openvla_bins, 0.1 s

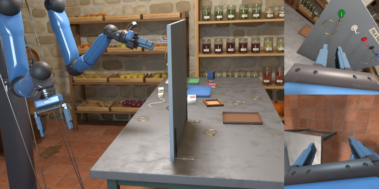R -313 129 1276, 27 96 -4, -96 27 2, 94. L 42 -243 1722, 91 34 -24, -14 -29 -95, 26. Base. Camera 1394, -5 -97 -24

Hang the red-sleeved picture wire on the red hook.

128 128 128 128 128 128 255 131 124 129 128 126 125 69 128 128 128
